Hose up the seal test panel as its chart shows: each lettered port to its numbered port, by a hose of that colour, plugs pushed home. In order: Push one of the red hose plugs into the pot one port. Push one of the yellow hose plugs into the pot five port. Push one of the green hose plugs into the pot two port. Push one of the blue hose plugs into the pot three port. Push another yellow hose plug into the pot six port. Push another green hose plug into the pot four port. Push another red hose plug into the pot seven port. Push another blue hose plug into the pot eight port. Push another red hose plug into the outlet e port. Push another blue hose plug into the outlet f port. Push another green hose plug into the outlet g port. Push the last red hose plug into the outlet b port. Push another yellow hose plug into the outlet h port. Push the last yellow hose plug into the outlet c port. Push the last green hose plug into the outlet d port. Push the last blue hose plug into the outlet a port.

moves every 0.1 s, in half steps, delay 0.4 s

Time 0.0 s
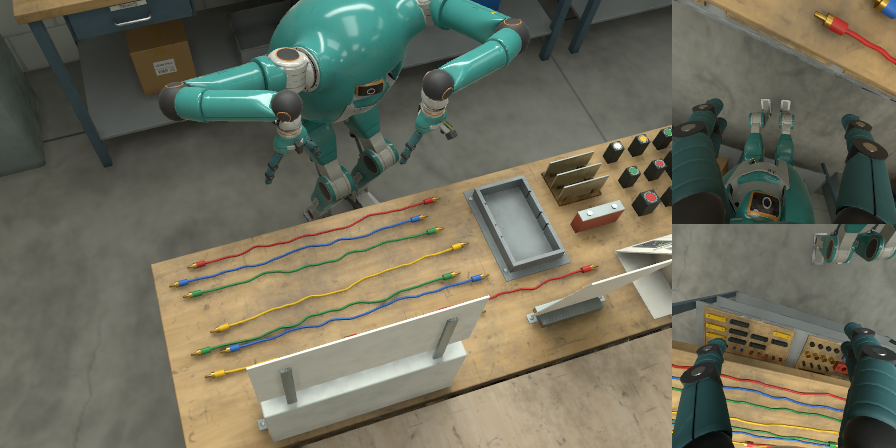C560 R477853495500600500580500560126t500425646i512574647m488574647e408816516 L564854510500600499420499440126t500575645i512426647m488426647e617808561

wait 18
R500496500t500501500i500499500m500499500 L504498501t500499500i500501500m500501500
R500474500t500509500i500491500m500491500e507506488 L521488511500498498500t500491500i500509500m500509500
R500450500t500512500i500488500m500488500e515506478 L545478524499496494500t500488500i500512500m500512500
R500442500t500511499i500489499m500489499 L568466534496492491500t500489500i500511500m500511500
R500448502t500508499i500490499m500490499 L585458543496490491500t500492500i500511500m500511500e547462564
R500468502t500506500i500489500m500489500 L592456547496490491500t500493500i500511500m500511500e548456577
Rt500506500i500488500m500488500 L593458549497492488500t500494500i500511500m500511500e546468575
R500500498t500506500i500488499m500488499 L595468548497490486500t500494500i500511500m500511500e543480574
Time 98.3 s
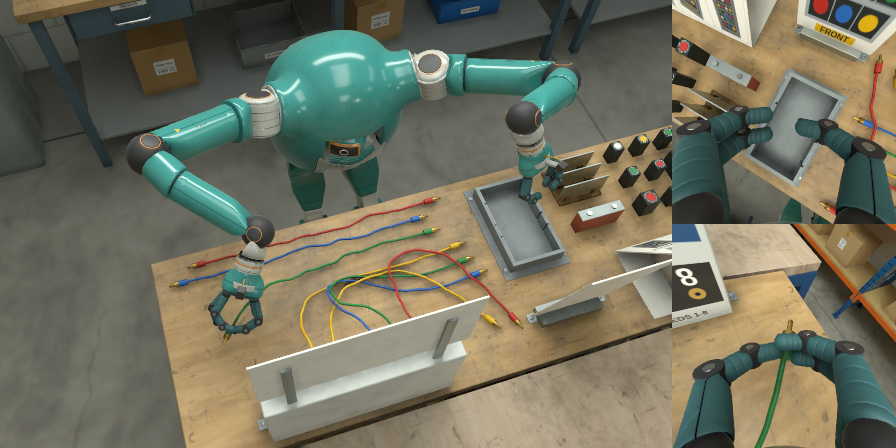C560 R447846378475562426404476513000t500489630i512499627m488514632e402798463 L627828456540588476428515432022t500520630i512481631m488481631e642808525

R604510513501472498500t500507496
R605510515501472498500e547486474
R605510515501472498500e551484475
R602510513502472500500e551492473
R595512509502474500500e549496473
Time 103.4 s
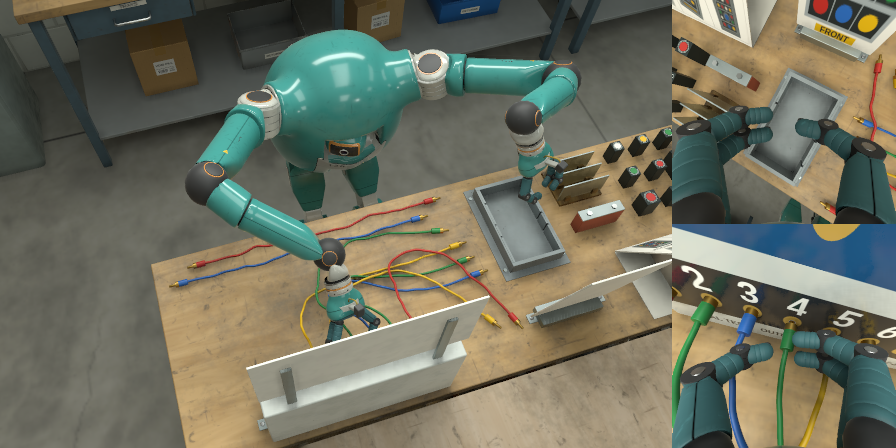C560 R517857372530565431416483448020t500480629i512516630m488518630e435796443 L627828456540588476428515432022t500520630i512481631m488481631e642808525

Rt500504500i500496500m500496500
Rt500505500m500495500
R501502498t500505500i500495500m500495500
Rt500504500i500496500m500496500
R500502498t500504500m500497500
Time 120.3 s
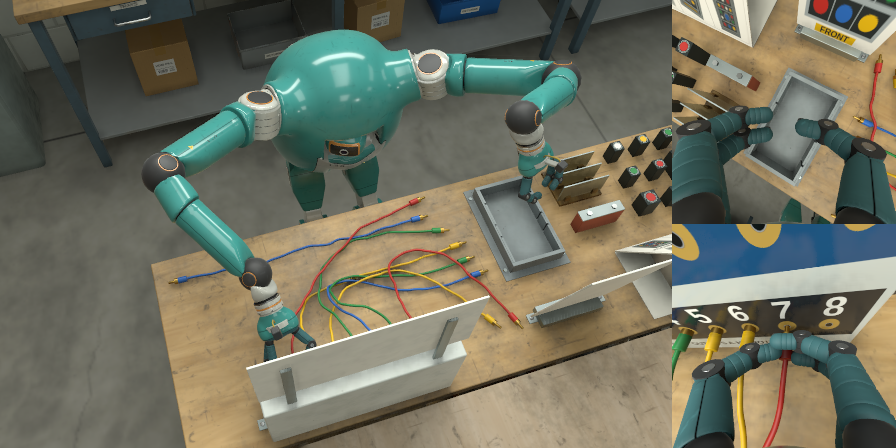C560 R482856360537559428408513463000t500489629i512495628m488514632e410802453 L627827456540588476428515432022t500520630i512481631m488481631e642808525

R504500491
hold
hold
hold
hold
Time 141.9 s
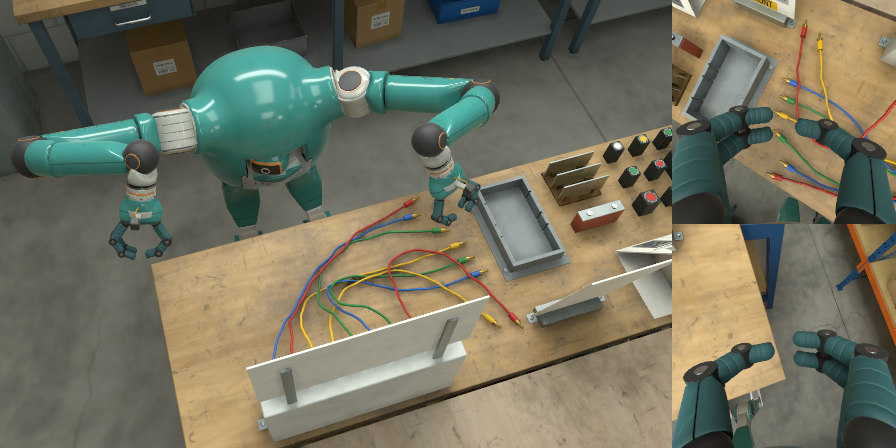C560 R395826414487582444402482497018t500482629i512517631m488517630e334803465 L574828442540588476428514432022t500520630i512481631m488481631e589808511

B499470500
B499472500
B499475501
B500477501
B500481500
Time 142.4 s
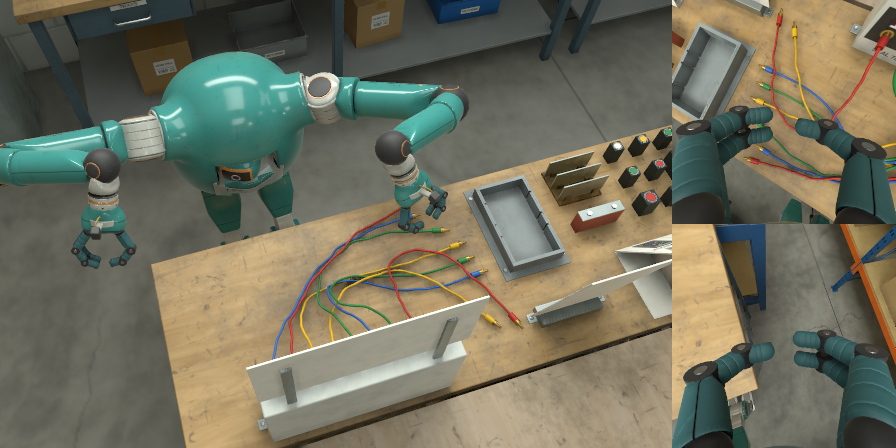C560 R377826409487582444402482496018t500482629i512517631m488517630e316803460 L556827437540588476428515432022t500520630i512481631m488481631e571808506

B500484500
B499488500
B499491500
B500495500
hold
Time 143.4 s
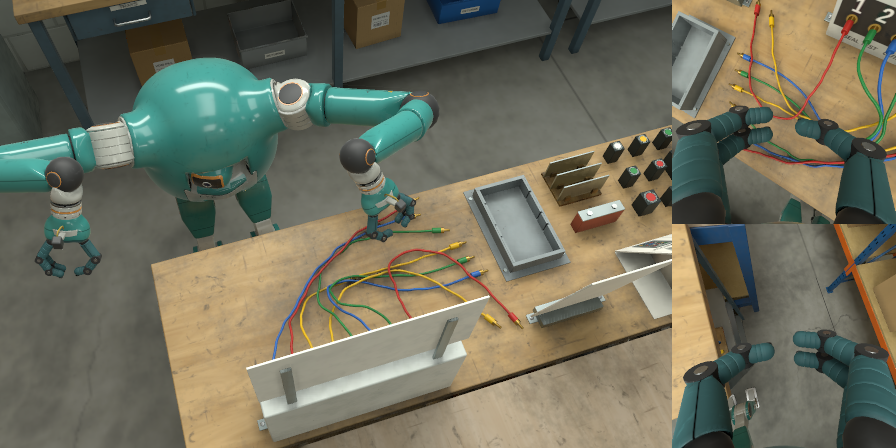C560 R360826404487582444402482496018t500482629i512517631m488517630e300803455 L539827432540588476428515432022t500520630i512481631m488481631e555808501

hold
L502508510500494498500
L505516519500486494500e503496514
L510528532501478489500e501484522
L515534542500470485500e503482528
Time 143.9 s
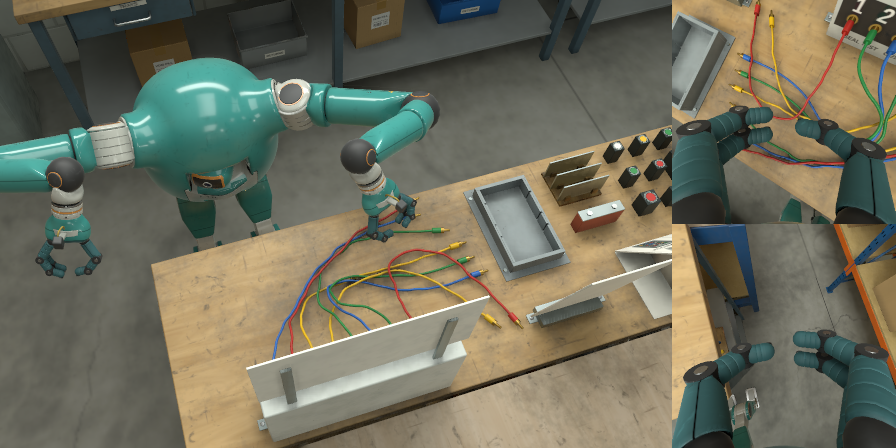C560 R360826404487582444402482496018t500482629i512517631m488517630e300803455 L540828432540588476428515432022t500520630i512481631m488481631e555808501

L514540548500466485500e500480525
L514540548500466485500e500480523
L517542549500466484500e497478519
L516540548500466484500e494472516
L517540549500464485500e493474512
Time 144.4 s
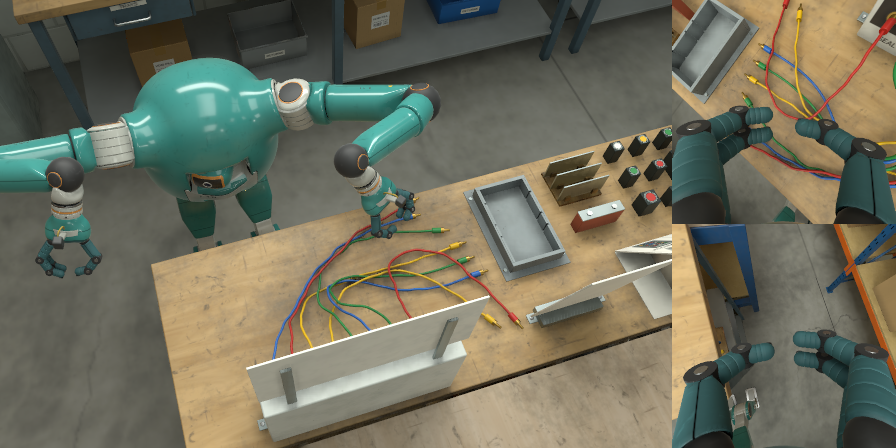C560 R360826404487582444402482496018t500482629i512517631m488517630e300803455 L542834440552584485443520420022t500520630i512481631m488481631e555806505

L516540548500464485500e495482505
L516542548500466485500e492482500
L516542548500466484500e491480496
L517542549500464484500e492486492
L517542549502464485500e495492489
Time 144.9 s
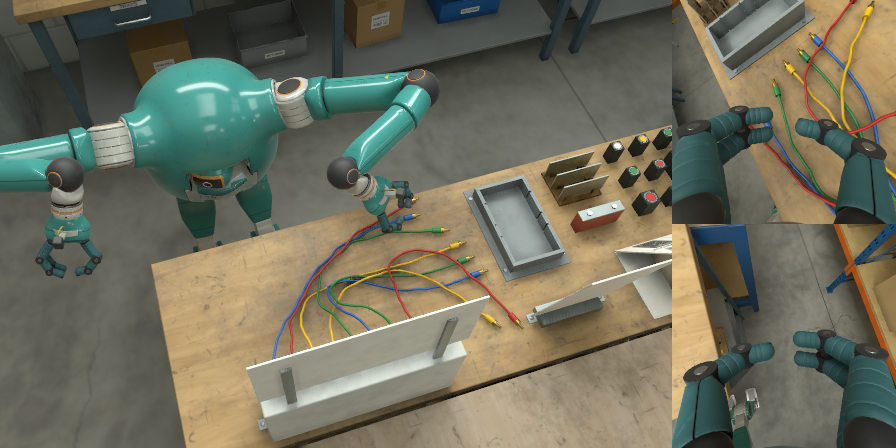C560 R360826404487582444402482496018t500482629i512517631m488517630e300803455 L547845453565576504475526407022t500520630i512481631m488481631e554799510

L516542548502466485500e497498488
L516540546500466485500e497500488
L516538546500468485500e500504490
L514534540501472487500e502506491
L512526530500478490500
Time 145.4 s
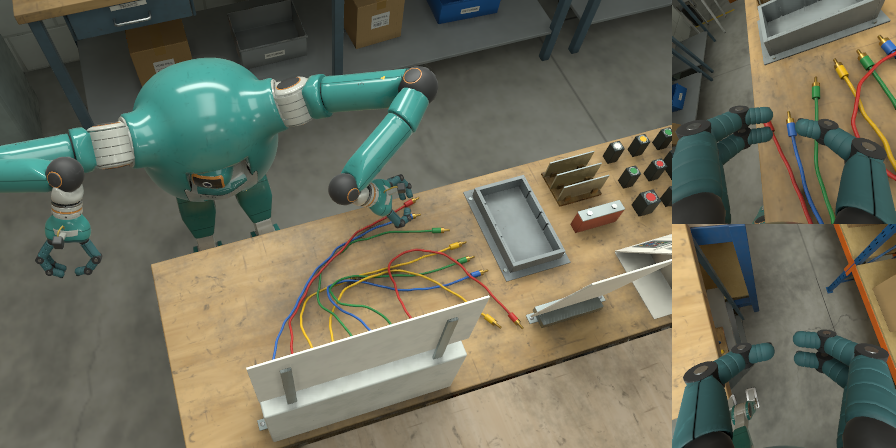C560 R360826404487582444402482496018t500482629i512517631m488517630e300803455 L551856467571566526510527404022t500520630i512481631m488481631e552796509

L506516517499486494500
L502508510
L501502504500498500500
L500500500
hold
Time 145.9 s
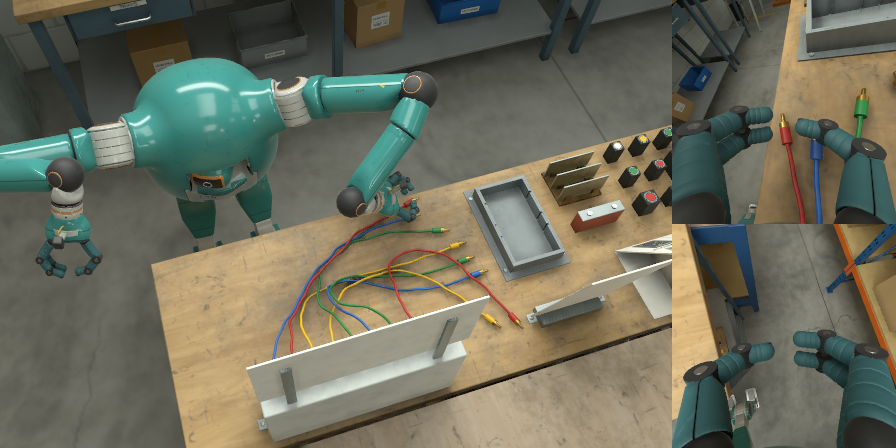C560 R361826404487582444402482496018t500482629i512517631m488517630e300803455 L555864477569558543536524410022t500520630i512481631m488481631e552797507

hold
hold
L515510511493502496500
L528522520487502491500
L525530518487502491500
L512530507490502494500
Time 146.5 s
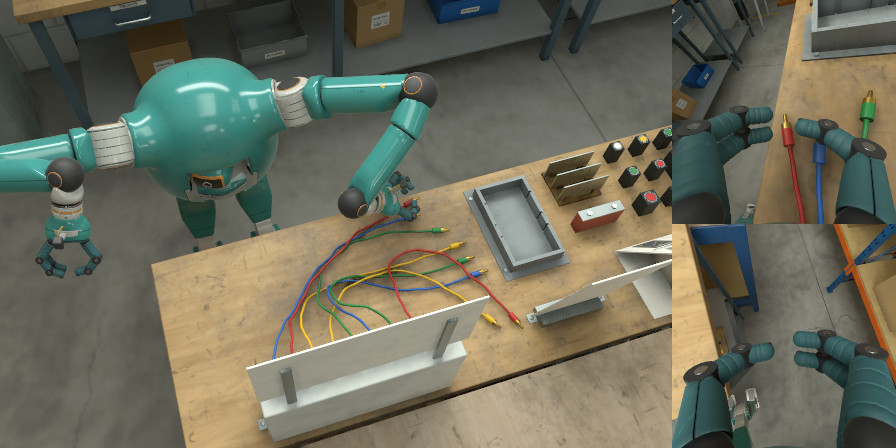C560 R360826404487582444402482496018t500482629i512517631m488517630e300803455 L555865478569557545538524411022t500520630i512481631m488481631e553797507

L492522494495502497500
L475512484
L470508481
L476510485e486490462
L485510491
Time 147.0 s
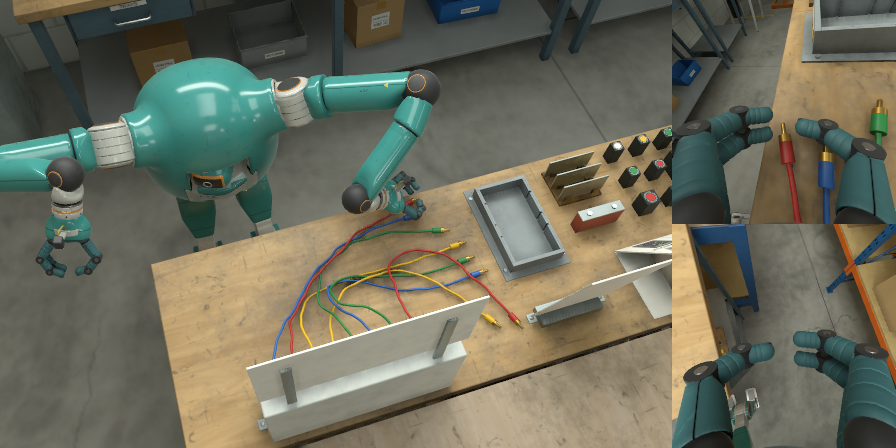C560 R361826404487582444402482496018t500482629i512517631m488517630e300803455 L559870481572557539538514409022t500520630i512481631m488481631e555801511

hold
Lt500501500
hold
L498506500t500496500i500504500m500504500
L499504502t500495501i500505500m500505500
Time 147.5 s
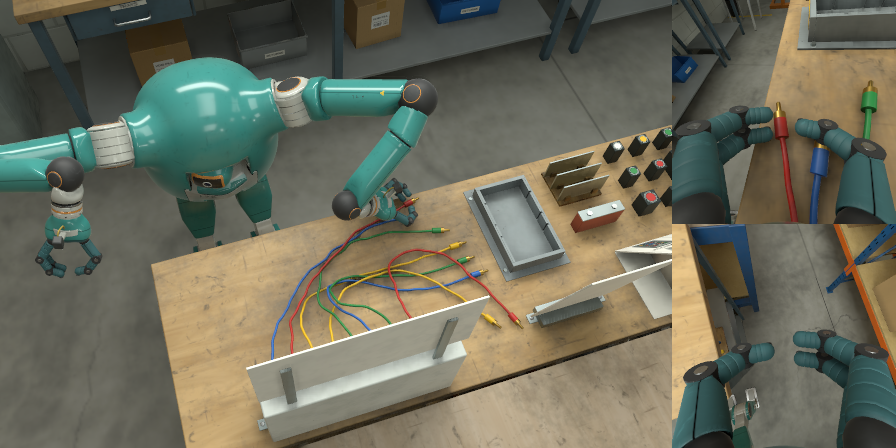C560 R360826404487582444402482496018t500482629i512517631m488517630e300803455 L554872477573557538538512408021t500520629i512481631m488481631e552799503

L497502503i500505500m500505500
Lt500496500i500505500m500505500
Lt500497500i500505500m500505500
Lt500497500i500505500m500505500
Lt500496500i500505500m500505500
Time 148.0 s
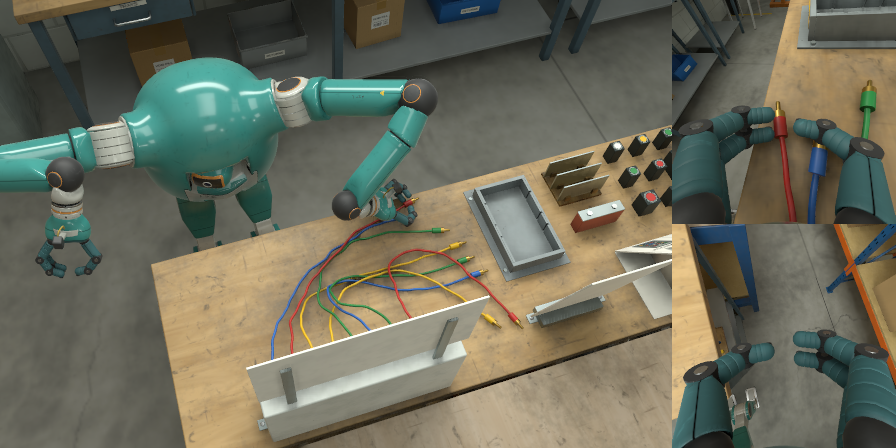C560 R360826404487582444402482496018t500482629i512517631m488517630e300803455 L554872477573557538538512408016t500517630i512484631m488484631e552799503

Lt500501500i500505500m500500499
Lt500500499i500501500m500502499
Lt500493495i500504497m500507496
L500502502t500486490i500509493m500512493
Lt500482487i500512491m500516490
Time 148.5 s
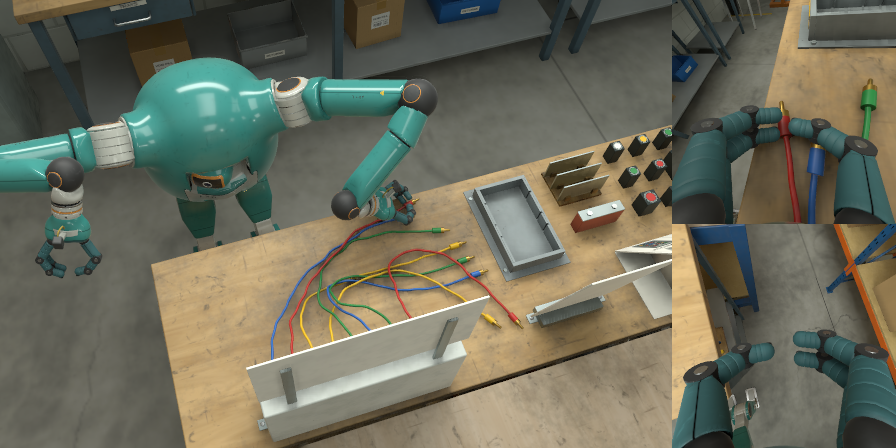C560 R360826404487582444402482496018t500482629i512517631m488517630e300803455 L553872477573557538538513408006t500513630i512491631m488489632e552799503

Li500509494m500517490
Lt500485490i500506497m500520488
Lt500490495i500507498m500511495
L502498500500500500500t500490495
L502492500t500490494i500508497
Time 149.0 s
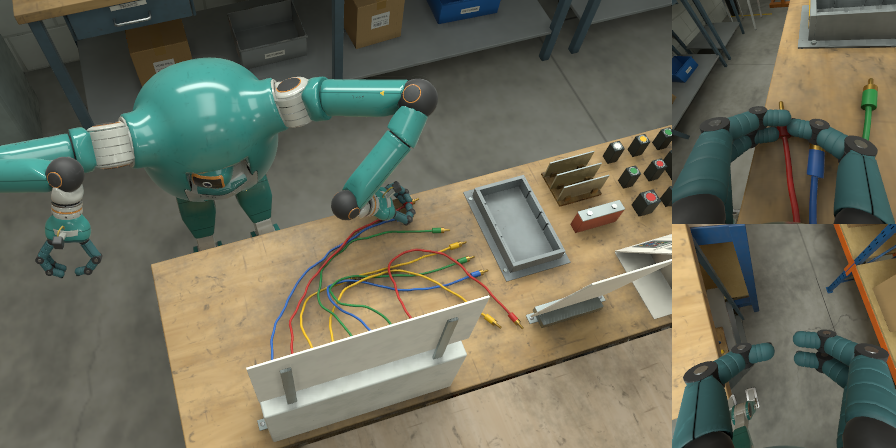C560 R360826404487582444402482496018t500482629i512517631m488517630e300803455 L553872477573557538537513408000t500510628i512500625m488488632e552799503

L503474495t500489493i500509496m500510494
L501452489500504500500m500510494
L507440469502516500500t500488492i500509496m500510494
L507458469502516500500m500510494
L504484484t500489493i500508496
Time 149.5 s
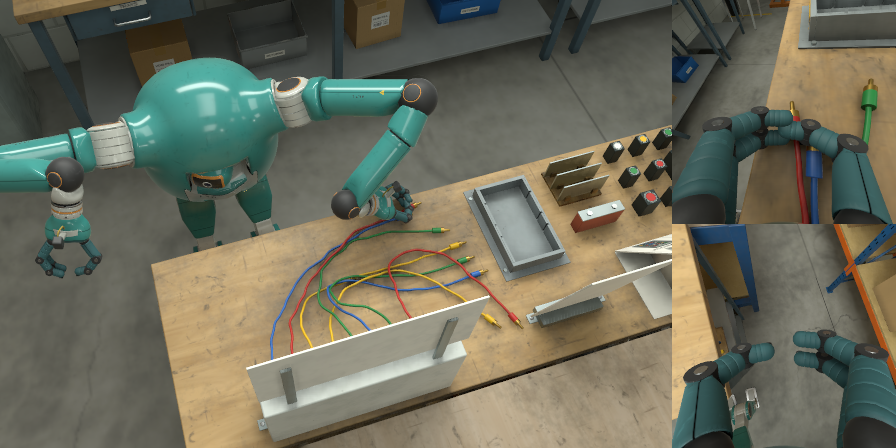C560 R360826404487582444402482496018t500482629i512517631m488517630e300803455 L554871477573557538537513408000t500503625i512500626m488499627e552799503

Lt500491494i500506497m500508495
L500500500t500492495i500505498m500506496
L500500500t500496497i500502499m500504497
Lt500498499i500500501m500501499
Lt500500499i500499501m500500499
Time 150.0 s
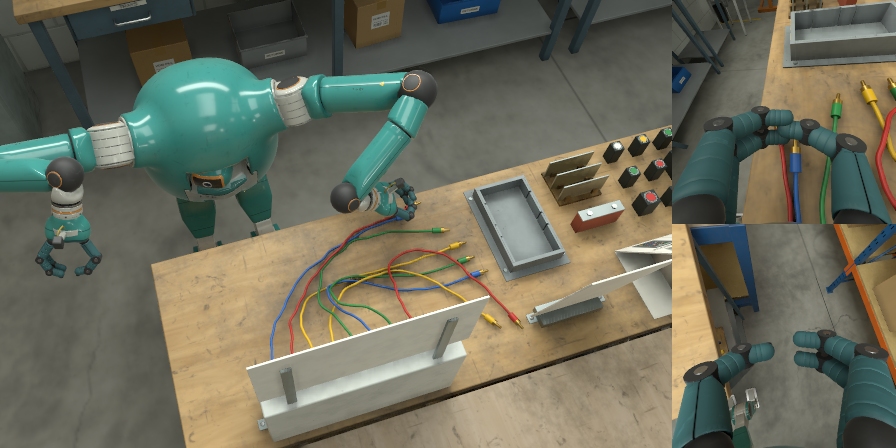C560 R360826404487582444402482496018t500482629i512517631m488517630e300803455 L555861472576557532530514406000t500502626i512500627m488500628e552796507

Lt500501500i500498502m500499500
Lt500504500i500495501m500496500
Lt500511502i500488502m500489501
Lt500516503i500483502m500484501
Lt500514502i500485502m500486501
Lt500508500i500491501
hold
Lt500500499i500499500m500499500
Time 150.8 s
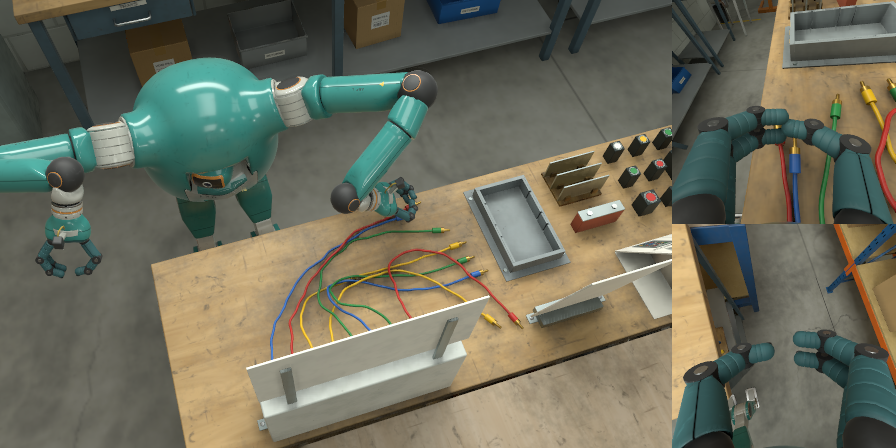C560 R360826404487582444402482496018t500482629i512517631m488517630e300803455 L555861472576557532530514406000t500508628i512494629m488494630e552796507

Lt500499500
hold
Li500501500
Lm500501500
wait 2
L506514507505502503500
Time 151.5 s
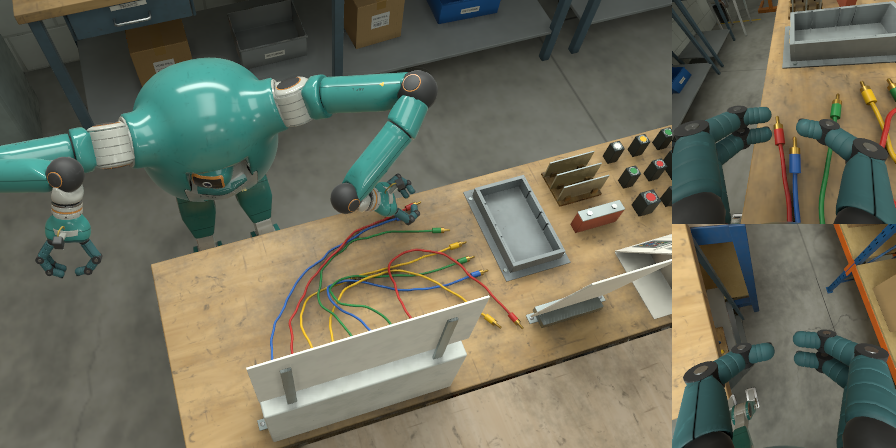C560 R360826404487582444402482496018t500482629i512517631m488517630e300803455 L555861472576557532530514406023t500521629i512480631m488481631e552796507

L512530516510504506500
L515538519512504507500
L513540517512506507500
L504536509
L492528500
L486520493500500500500
L483514492
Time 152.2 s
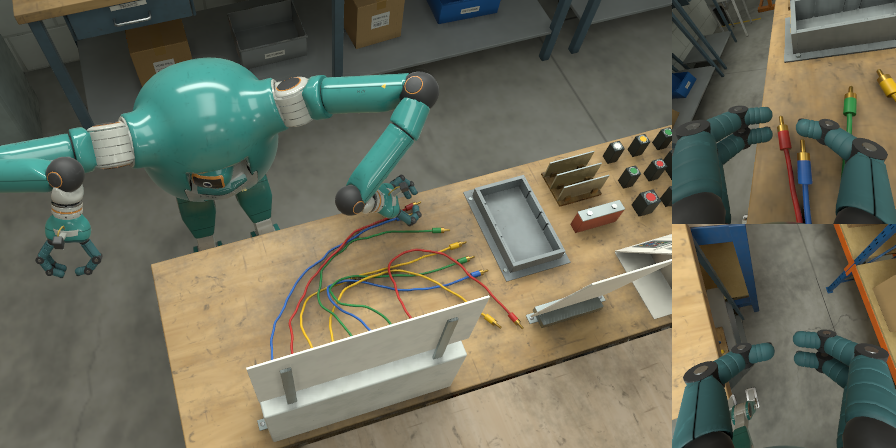C560 R361826404487582444402482496018t500482629i512517631m488517630e300803455 L557867475574557534527522406023t500521629i512481631m488481631e553798508

L488510495
hold
hold
L494502501t500498501i500503500m500502500
L492500502t500496501i500505500m500505500
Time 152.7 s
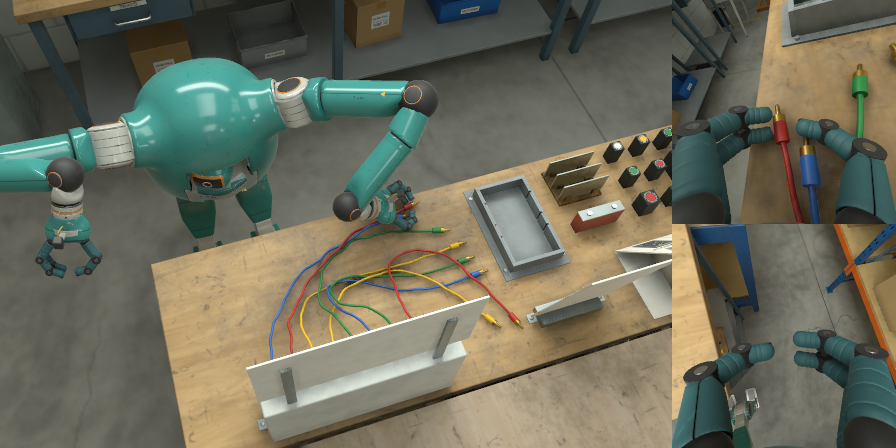C560 R360826404487582444402482496018t500482629i512517631m488517630e300803455 L555873475574557535525524406022t500520629i512481631m488481631e553800503

L492500502t500496500i500505500m500505500
L494500501t500496500i500505500m500505500
Lt500497500i500505500m500505500
Lt500497500i500505500m500505500
Lt500497500i500505500m500502500
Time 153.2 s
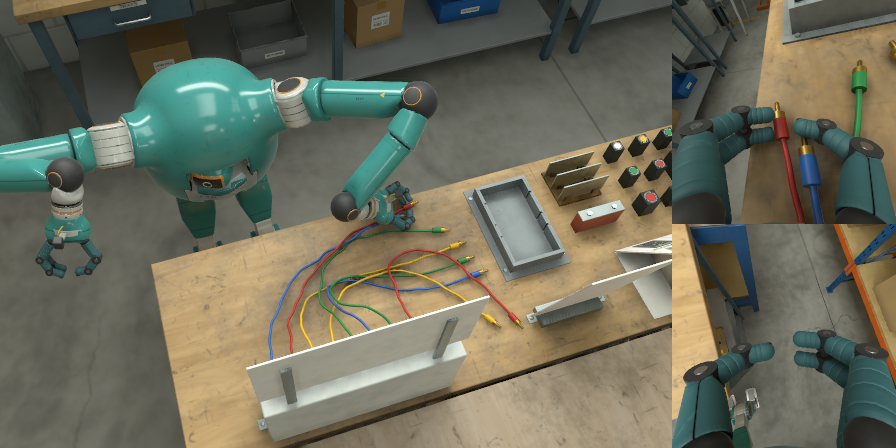C560 R360826404487582444402482496018t500482629i512517631m488517630e300803455 L554873475574558535525524406017t500517630i512484631m488484631e552800502

Lt500501500i500505500m500500499
Li500505499
Lt500497498i500502499m500504498
Lt500489494i500506496m500510496
Lt500487493i500507495m500511495
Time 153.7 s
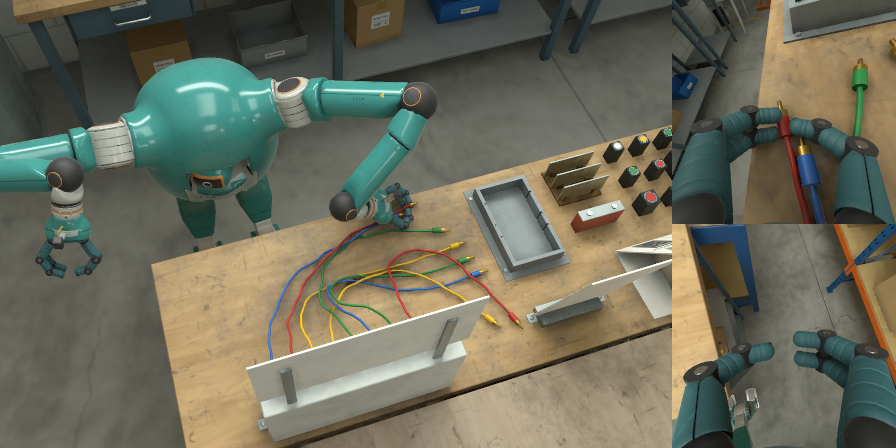C560 R360826404487582444402482496018t500482629i512517631m488517630e300803455 L553873475574558535525524406007t500514630i512491631m488488631e552800502

Lt500492495i500503497m500509495
Lt500492495i500501499m500511494
L500496502i500500501
L500490500
L500472498e496486509
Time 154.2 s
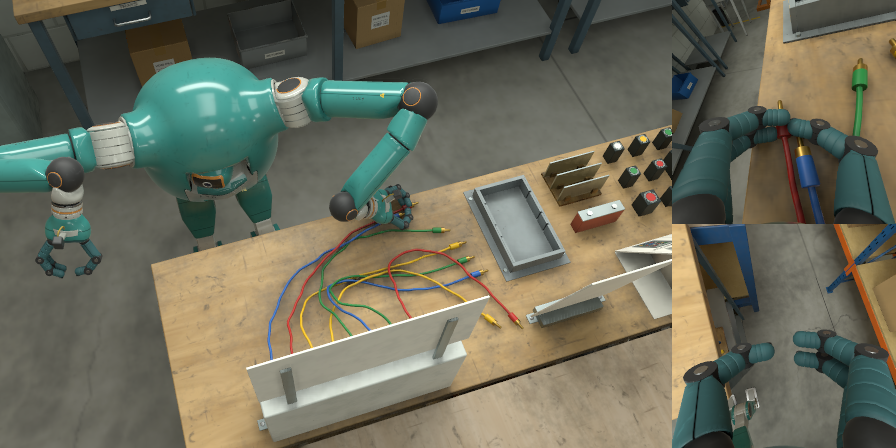C560 R360826404487582444402482496018t500482629i512517631m488517630e300803455 L553873475574558535525524406002t500512629i512499627m488487632e552800502

L502452493500502500500
L506440474500512500500
L511434452500524502500
L513432435500530502500
L516428426500534502500
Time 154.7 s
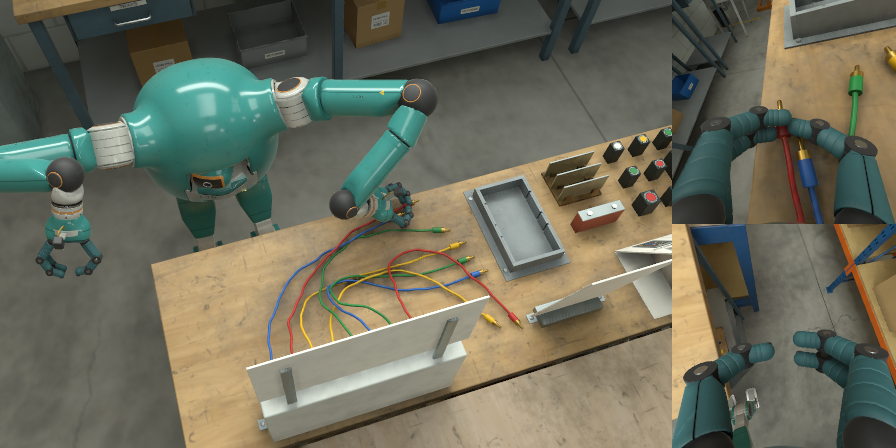C560 R360826404487582444402482496018t500482629i512517631m488517630e300803455 L553869475574558535525524406002t500512630i512499627m488487632e552799503

L516426424500536502500t500491495i500501500m500513494e492478510
L516426424500536502500i500502499m500513493e490474511
L513430422500538502500i500501500m500513494
L511438419500538502500i500501499m500514493
L503446423500538500500
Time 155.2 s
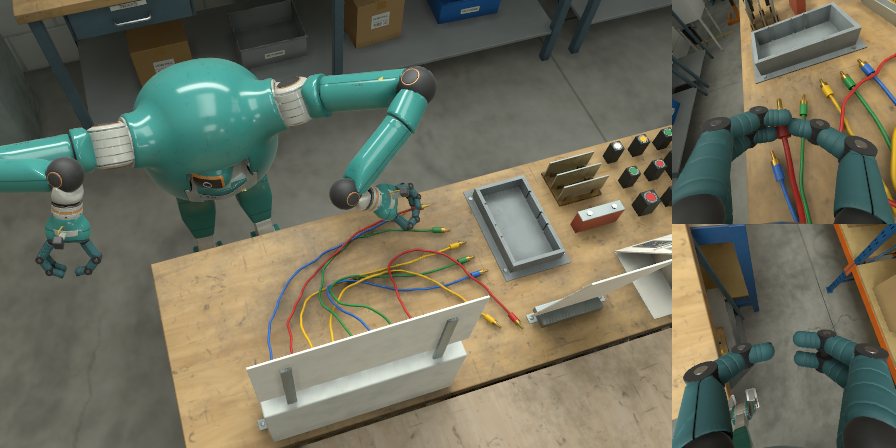C560 R360826404487582444402482496018t500482629i512517631m488517630e300803455 L557851459579559516501525403002t500512630i512499627m488487632e551794508

L498458428500538502500t500490493i500501499m500515492e500500498
L493466430499538502500t500488492i500502499m500516491e501504498
L490470428499538502500t500490494i500501500m500514492
L488470427499538502500
L488472427500538502500m500515492e499504488
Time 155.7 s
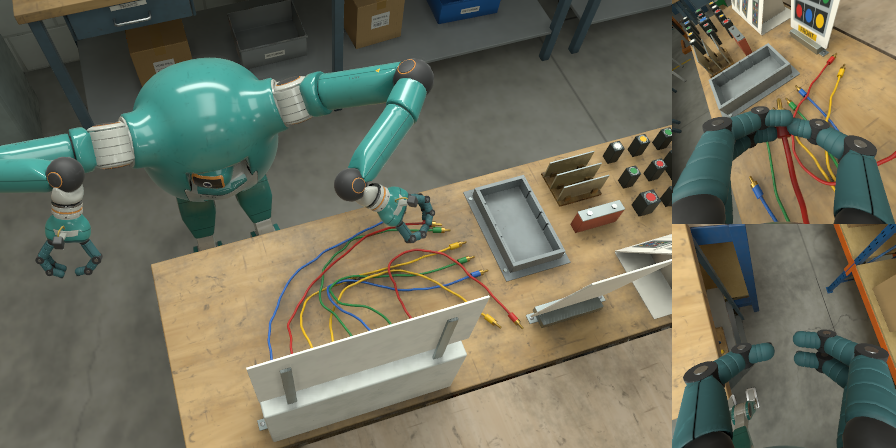C560 R360826404487582444402482496018t500482629i512517631m488517630e300803455 L559834438579560489468526409001t500512630i512500627m488487632e549789509

L484476430500538502500t500488492i500502499m500516491e501508487
L481478433499538502500t500486491i500503498m500518490e497502486
L469480434499538502500t500485489i500505497m500519488
L455484435499538504500t500483488i500505496m500521487
L437494438499536504500t500484488
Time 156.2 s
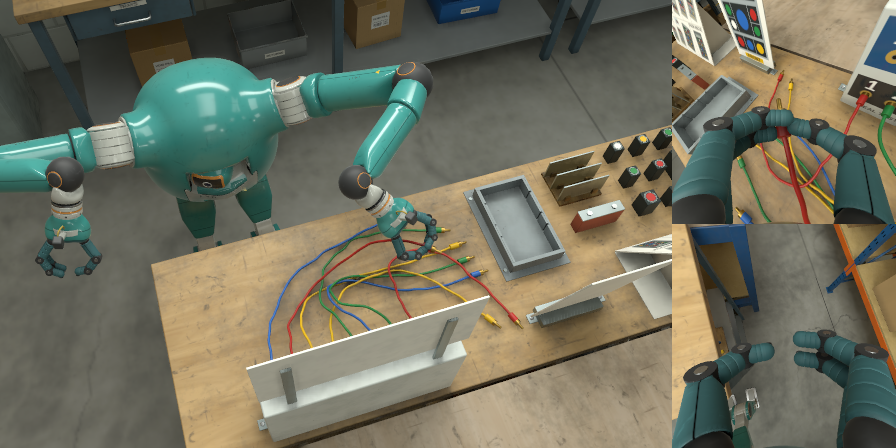C560 R360826404487582444402482496018t500482629i512517631m488517630e300803455 L556826418569562464439525425001t500512630i512501627m488487632e549789506

L421502439499536502500t500487491i500502498m500518489
L410508446500534502500t500491494i500499500m500515491
L407510451500534502500t500493495i500498501m500514492e479490466
L405510452500534502500e477488467
L406510454499534502500t500491494m500515492
